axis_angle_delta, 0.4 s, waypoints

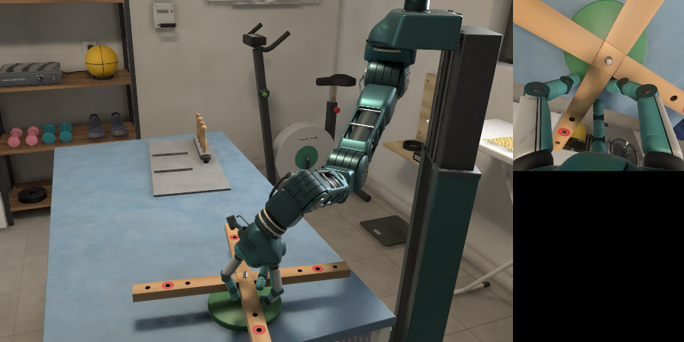R 354 540 76, 7 -6 -100, -94 -32 -5, 41, tips 0 -41 153, 19 11 149, -20 11 149. Base. Camera 253 1299 673, 13 -91 -40, -99 -14 2

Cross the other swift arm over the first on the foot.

position: -0.1 0.6 0.1; rotation: 0.86 -0.41 0.30 0.2; gripper: 6.0; thumb: 0.0 0.4 -0.1; index: 1.9 1.1 0.4; middle: -1.0 0.6 0.4
base: 0.0 0.0 0.0
